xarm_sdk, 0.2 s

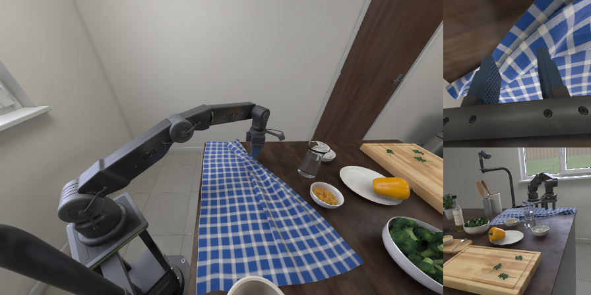R 593 -173 67, 0 0 -100, -79 -62 0, 46. Camera 83 -440 492, 59 55 -59, 69 -73 0
arm.set_servo_cartesian([592.8, -173.2, 67.0, 180.0, 0.2, -52.0])
arm.set_gripper_position(416)

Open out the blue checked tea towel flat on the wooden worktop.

arm.set_servo_cartesian([595.8, -183.5, 59.2, 180.0, 0.1, -29.2])
